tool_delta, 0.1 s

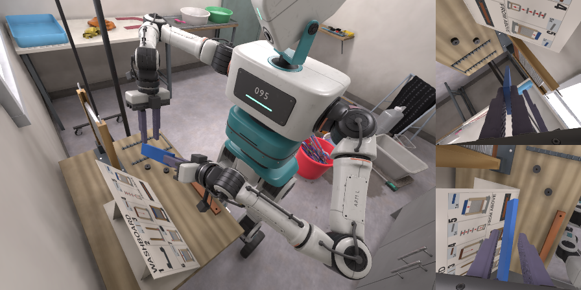R -169 524 526, 0 96 -27, 72 19 67, 34. L -90 529 440, -67 44 60, -74 -44 -51, 9. Base. Camera 832, 9 71 70, 99 -13 0

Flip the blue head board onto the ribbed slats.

R500500500500500500500 L500501500500499474491 B500500500
